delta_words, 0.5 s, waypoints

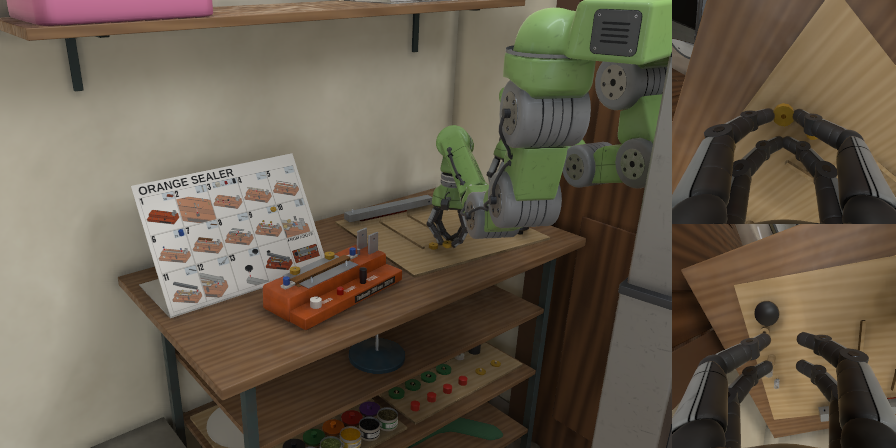R 469 581 1647, 0 100 0, -93 0 -36, 28, tips 18 -22 146, 18 22 146, -18 22 147, -18 -22 147. L 286 663 1497, 0 100 0, -92 0 39, 18, tips 19 16 146, 18 -18 146, -18 -6 147, -18 5 147. Base. Camera 716, 0 38 92, 100 1 0

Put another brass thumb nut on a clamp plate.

R right 0 tipaway 0t500500500i500500500m500501500r500500500 L left 67 up 51 near 48 ccw 48 close 15t500492497i500513495m500514493r500485493
